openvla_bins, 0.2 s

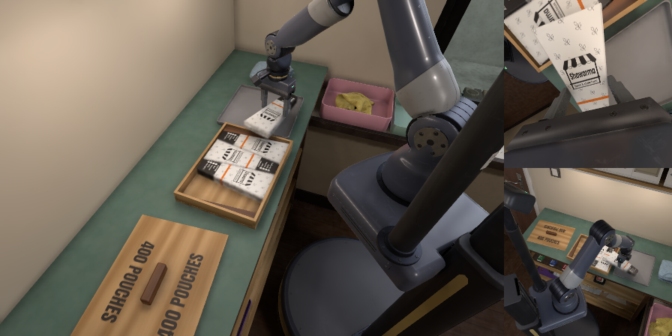R 76 -201 1018, -2 67 74, -81 -44 38, 73. Base. Camera 1493, 2 -67 -74

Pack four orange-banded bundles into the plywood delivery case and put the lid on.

108 156 102 126 157 159 155 128 128 128
